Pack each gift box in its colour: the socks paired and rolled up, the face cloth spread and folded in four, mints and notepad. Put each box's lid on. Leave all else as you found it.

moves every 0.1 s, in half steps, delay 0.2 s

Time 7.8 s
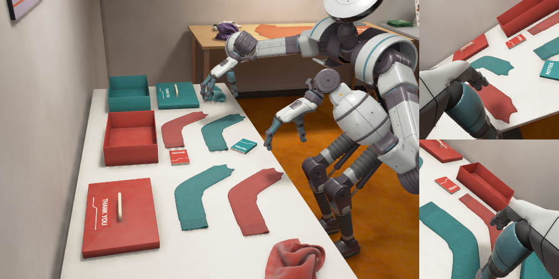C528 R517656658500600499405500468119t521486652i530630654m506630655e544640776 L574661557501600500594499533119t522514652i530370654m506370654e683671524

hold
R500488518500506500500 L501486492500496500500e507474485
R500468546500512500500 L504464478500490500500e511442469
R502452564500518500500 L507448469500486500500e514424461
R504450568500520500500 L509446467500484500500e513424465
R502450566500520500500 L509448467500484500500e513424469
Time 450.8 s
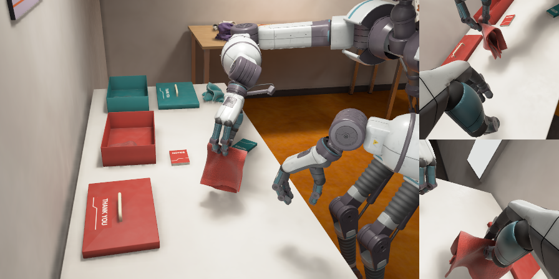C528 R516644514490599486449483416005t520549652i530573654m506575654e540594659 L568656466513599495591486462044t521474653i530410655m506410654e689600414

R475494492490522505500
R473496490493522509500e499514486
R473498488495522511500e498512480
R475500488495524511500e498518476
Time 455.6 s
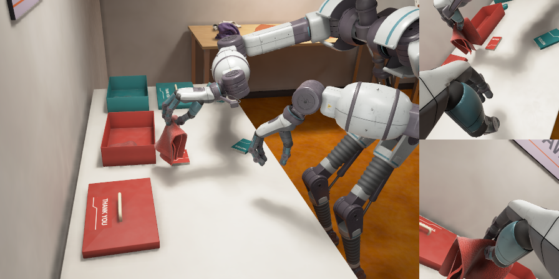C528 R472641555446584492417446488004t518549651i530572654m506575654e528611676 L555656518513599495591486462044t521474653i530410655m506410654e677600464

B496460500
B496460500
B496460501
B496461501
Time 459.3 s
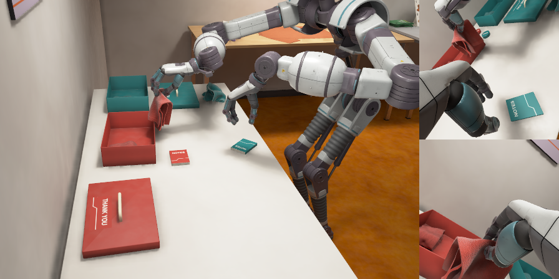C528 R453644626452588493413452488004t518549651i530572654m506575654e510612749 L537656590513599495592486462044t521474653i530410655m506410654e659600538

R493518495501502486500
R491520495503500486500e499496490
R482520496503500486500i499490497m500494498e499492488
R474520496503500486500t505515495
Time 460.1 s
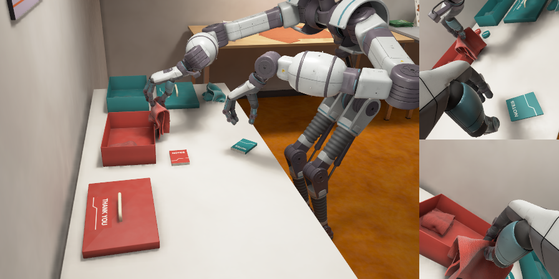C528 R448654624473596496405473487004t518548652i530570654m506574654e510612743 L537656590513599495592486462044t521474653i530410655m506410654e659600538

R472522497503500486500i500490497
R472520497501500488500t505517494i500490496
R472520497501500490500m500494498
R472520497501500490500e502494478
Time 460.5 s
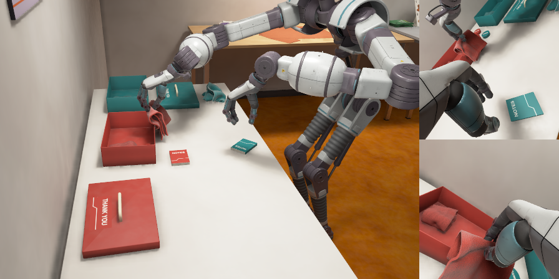C528 R442659623483599498402483486004t518547652i530570654m506573654e511612739 L537656590513599495592486462044t521474653i530410655m506410654e659600538

R471518495501500492500e502492476
R470518497501500492500e504496476
R469520495501500492500e506498473
R469520495499500492500e505496471
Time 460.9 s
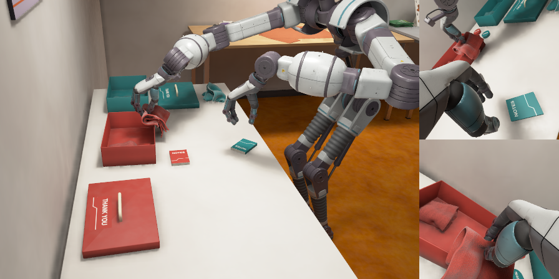C528 R436663623491600499401491486004t518547652i530570654m506573654e512611734 L537656590513599495592486462044t521474653i530410655m506410654e658600538

R472520497499500492500
R472518497501500492500
R482512500
hold
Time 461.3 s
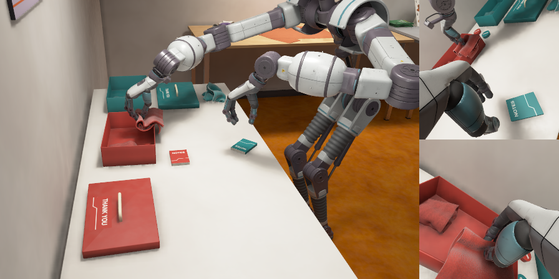C528 R430667622498600499401498486004t518547652i530570654m506573654e513610727 L537656590513599495592486462044t521474653i530410655m506410654e659600538

hold
hold
R500500500
hold
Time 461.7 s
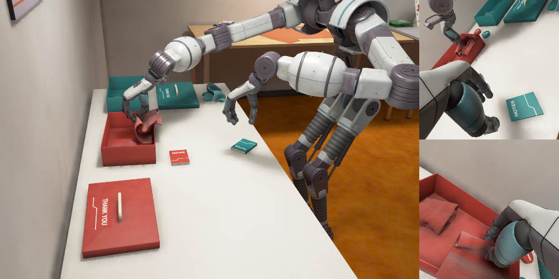C528 R427669621500600500401500486004t518547652i530570654m506573654e514610724 L537656590513599495592486462044t521474653i530410655m506410654e659600538

hold
hold
hold
hold
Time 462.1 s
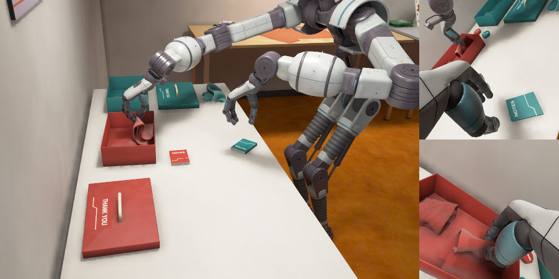C528 R427669621500600500401500486004t518547652i530570654m506573654e514610724 L537656590513599495592486462044t521474653i530410655m506410654e659600538

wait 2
R498502500
R492508499
R484514497
R478516496
R475516494
R478516496
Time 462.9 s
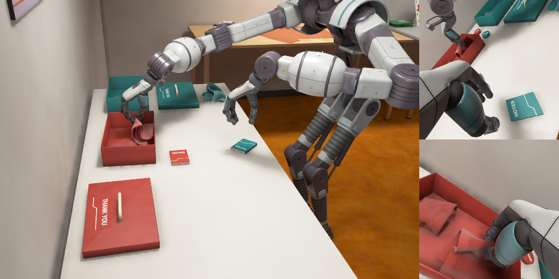C528 R426671621500600500401500486004t518547652i530570654m506573654e514610723 L537656590513599495592486462044t521474653i530410655m506410654e659600539

R480516496
R478516498
R478516498
R482516498498500504500
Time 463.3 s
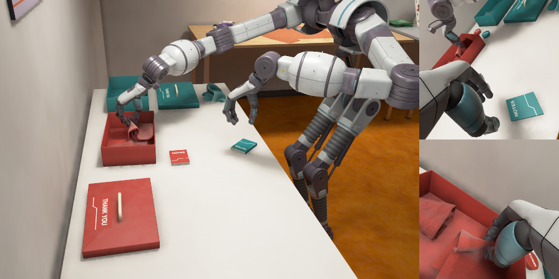C528 R421674620501600500401501486004t518547652i530570654m506573654e516610716 L537656590513599495592486462044t521474653i530410655m506410654e659600538

R486514497499500506500
R488514497499500506500
R488514497501500506500
R488514499501500506500
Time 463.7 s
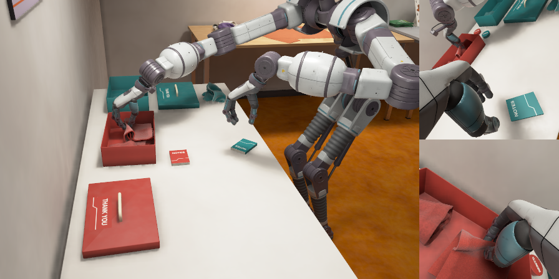C528 R416678620498600499401498486004t518547652i530570654m506573654e518610711 L537656590513599495592486462044t521474653i530410655m506410654e659600538

R488514499499500506500
R488514499499500506500
R488514497499500506500
hold
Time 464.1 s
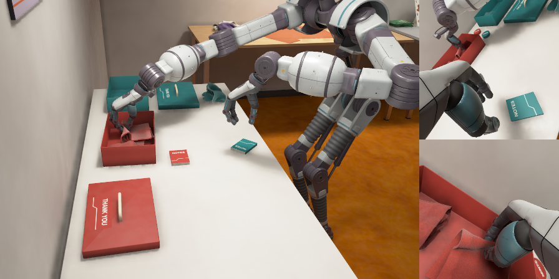C528 R414681620495600499401494486004t518547652i530570654m506573654e520611709 L537656590513599495592486462044t521474653i530410655m506410654e659600538

R498502500
hold
hold
R498500500499502510500
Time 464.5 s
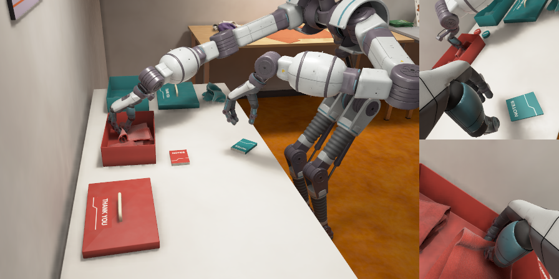C528 R412683619492600499401492486004t518547652i530570654m506573654e521612707 L537656590513599495592486462044t521474653i530410655m506410654e659600538

R496500498498502518500
R496502500498500520500
R496498498498498520500
R496500500498498520500e492510527
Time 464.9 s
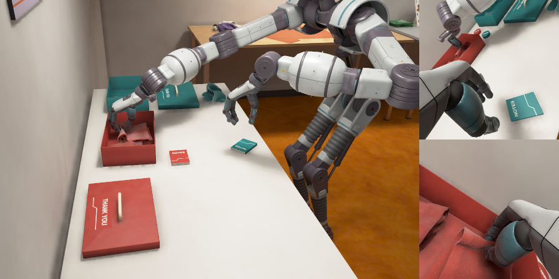C528 R411683619485599498402485487004t518548652i530570654m506573654e520614711 L537656590513599495592486462044t521474653i530410655m506410654e659600538

R498500498496500518500
R494500501496500518500
R494502499498500518500
R492500499498500518500
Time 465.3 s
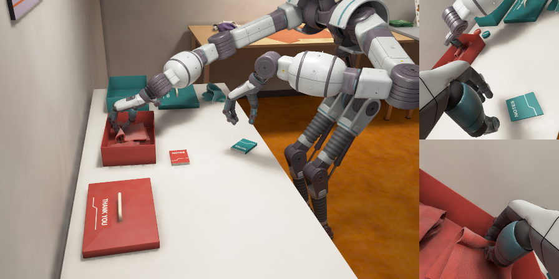C528 R410682619471596496405471487004t518548652i530571654m506573655e518616716 L537656590513599495592486462044t521474653i530410655m506410654e659600538

R492498499498500518500
R494500499498500518500
R494502499498500518500t505516495
R496502500497500512500i499489496
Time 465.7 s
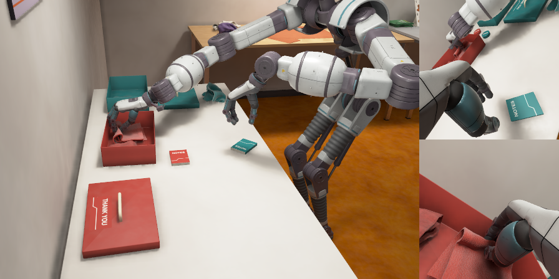C528 R408682619458591494410458487004t518548652i530571654m506574655e519619718 L537656590513599495592486462044t521474653i530410655m506410654e659600538

hold
hold
hold
R502500500502500496500t505514496i500489497
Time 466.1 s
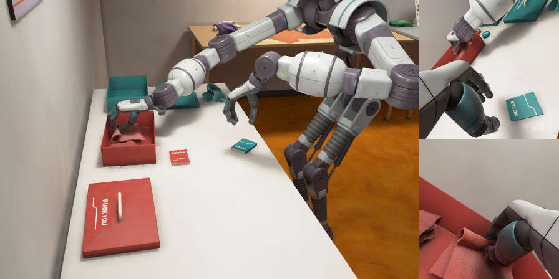C528 R406682619451587493414450488004t518549652i530572654m506574655e519621719 L537656590513599495592486462044t521474653i530410655m506410654e659600539

R506498499501500494500t505512496i500490497m500494497
R506496499501500492500t504508498i499493498m500495498
R506498501501500492500t503501500i499498499m500497499
R504498502501500492500t503493501i499504500m500501499
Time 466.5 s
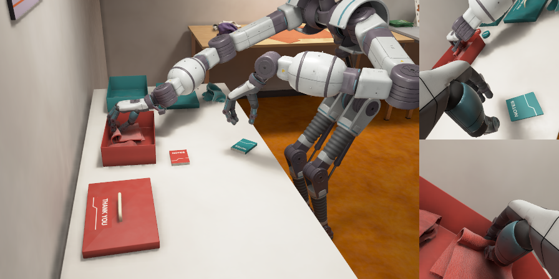C528 R407682618453588493413452488004t518549652i531571655m506574655e519620719 L537656590513599495592486462044t521474653i530410655m506410654e659600539

R506500501501500490500t503495501i500501500m500499499
R506498499501500490500t503493500i500504500m500502499e494488501
R506498501501500492500t502496500i500501500m500501500
R506498501501500492500t501494500i500504500m500504500
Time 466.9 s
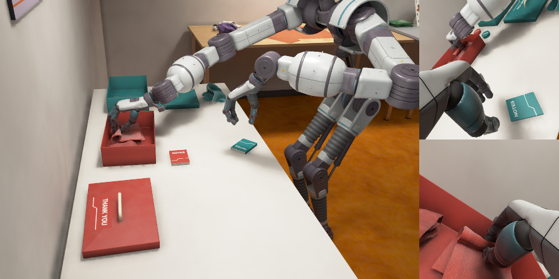C528 R408681619459591494410458487011t521543653i530574655m506574654e518619720 L537656590513599495592486462044t521474653i530410655m506410654e659600539

R506496499501500492500t500499500i500501500m500502500
R506496499501500492500t499497500i500504500m500504500
R506500499501500492500t499496500i500506500m500506500
R502502502i500505500m500505500
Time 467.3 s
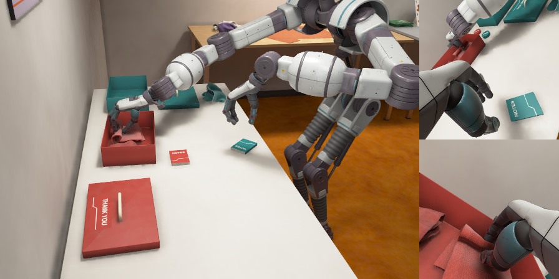C528 R410681619464593495408464487019t522538653i530577655m506577654e517618720 L537656590513599495592486462044t521474653i530410655m506410654e659600538

R500504500t500499500i500501500m500501500
R500506500t500498500i500501500m500501500
R502506500
hold
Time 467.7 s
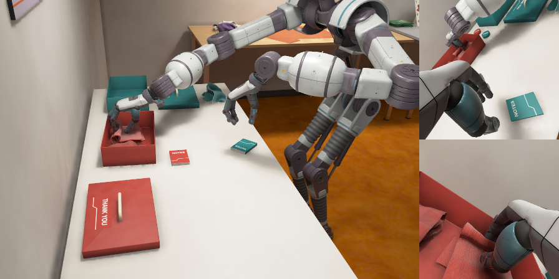C528 R411681619468594495406467487028t521534653i530582655m506582654e517617719 L537656590513599495592486462044t521474653i530410655m506410654e659600538

hold
Rt500498500
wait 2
R508500501
R516500503
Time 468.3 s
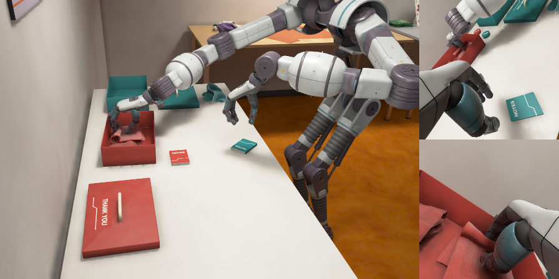C528 R411682619468594495406467487029t521533653i530583655m506583654e518618719 L537656590513599495592486462044t521474653i530410655m506410654e659600538

R518502502t500498501
R518502502
R518502504
R518502502t501499500
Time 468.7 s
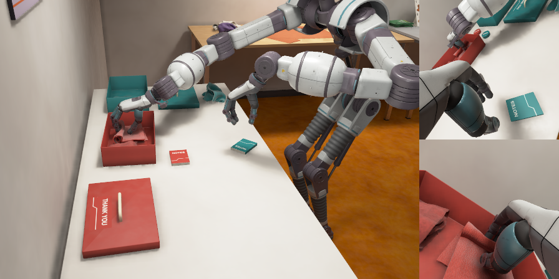C528 R414682619467594495407467487030t521533653i530583655m506583654e517619722 L537656590513599495592486462044t521474653i530410655m506410654e659600538

R518502502e495498514
R518502504
R518500502
R518500502500500498500t500497500i500502500m500502500
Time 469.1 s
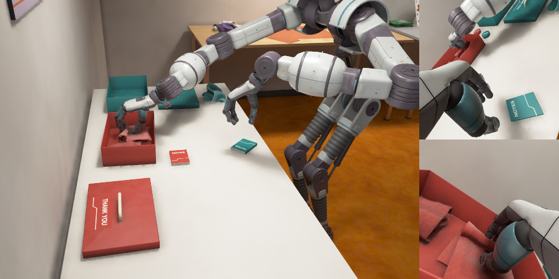C528 R419682620467594495407467487030t522533653i530583655m506583654e516619727 L537656590513599495592486462044t521474653i530410655m506410654e659600538

R508498501502500496500t500496500
R498496498501500494500
R492494497501500492500t500494500i500503500m500503500
R494494499501500492500i500502500m500502500
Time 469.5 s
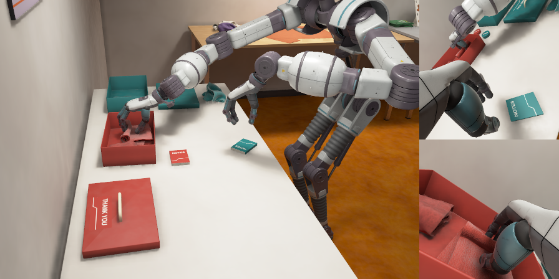C528 R421682621469595496406469487033t522531653i530585655m506585654e516620728 L537656590513599495592486462044t521474653i530410655m506410654e659600538

R494494499501500492500t500494500i500504500m500504500
R492494499501500492500i500502500m500502500
R492492499501500492500i500504500m500504500
R492492501501500492500t500501500i500502500m500502500
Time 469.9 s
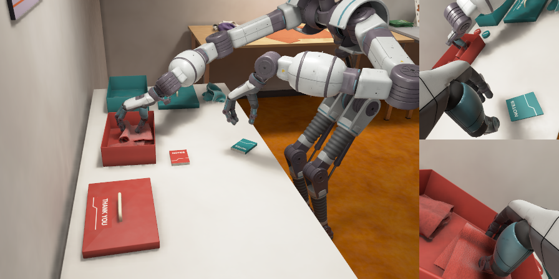C528 R420681620475597497404475486043t522525653i530588655m506588654e516618726 L537656590513599495592486462044t521474653i530410655m506410654e659600538

R492494499501500494500t500499500i500504500m500504500
R492494499499500494500
R496484498499500492500
R496474502501500492500
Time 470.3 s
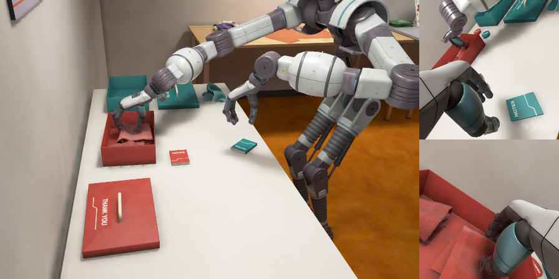C528 R418680620480598497403480486047t522524653i530592655m505592654e516616723 L537656590513599495592486462044t521474653i530410655m506410654e659600538

R500470500501500494500
R500470500501502494500
R498470500501502494500
R498472500501500494500e495476494
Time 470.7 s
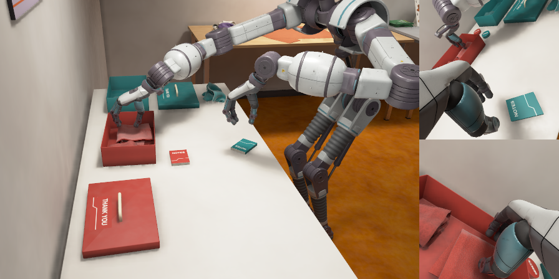C528 R418674620486599498402485486050t521523653i530593655m505593655e515613722 L537656590513599495592486462044t521474653i530410655m506410654e659600538

R498474500501500494500e495476494
R498472500501500494500
R500484500
hold
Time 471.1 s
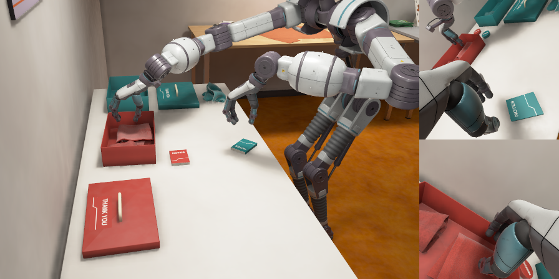C528 R418668620490600499401490487050t521523653i530593655m505593655e514608720 L537656590513599495592486462044t521474653i530410655m506410654e659600538

hold
R493502489499500508500t500499500i500501500m500501500
R486504479498500518500
R484506475496500522500t500495500i500504500m500504500
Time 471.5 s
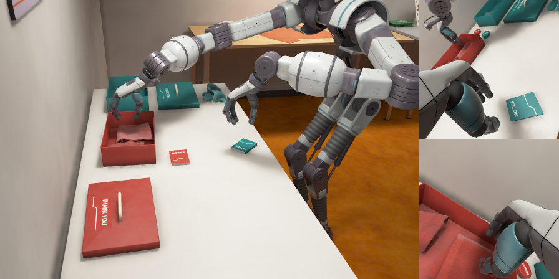C528 R417667620491600499401491486050t521523653i530593655m505593655e514607720 L537656590513599495592486462044t521474653i530410655m506410654e659600538

R482506476496500524500t500499500i500501500m500501500
R482508476496500524500t500496500i500504500m500504500
R482508476496500524500t500499500i500501500m500501500
R482506476496500524500t500495500i500504500m500504500
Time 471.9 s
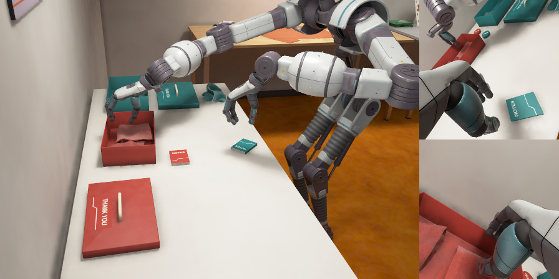C528 R413668615474597497404474487055t521520653i530596655m505596655e516609717 L537656590513599495592486462044t521474653i530410655m506410654e659600538

R482506478496500524500t500494500i500506500m500506500
R490510483496498522500
R497514488498498520500
R497516494498500520500
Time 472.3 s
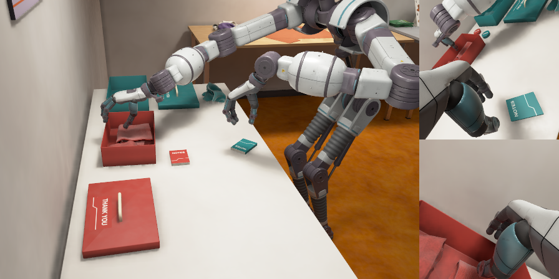C528 R408669609458591494410458488066t521515653i530601655m505601655e519612711 L537656590513599495592486462044t521474653i530410655m506410654e658600538

R497514492496500520500
R497516492496500520500
R497516492498500520500
R497516494499500512500
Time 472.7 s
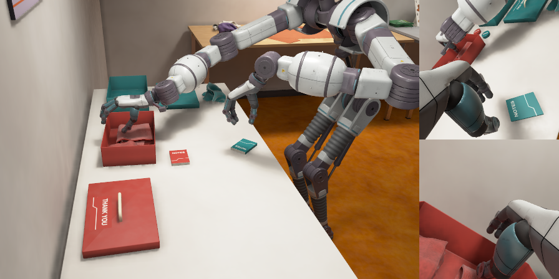C528 R407672608445583492417445488069t521514653i530603655m505603655e521616710 L537656590513599495592486462044t521474653i530410655m506410654e659600538

R498512498
R496512500e503498490
R498512498e505498488
R494506497
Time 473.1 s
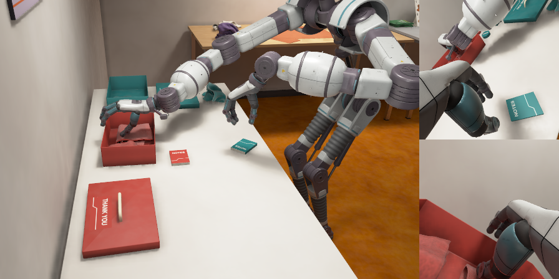C528 R406675607439579492422439489069t521514653i530603655m505603655e523619707 L537656590513599495592486462044t521474653i530410655m506410654e659600538

R489502495
R488500495
R488498495
R488498495
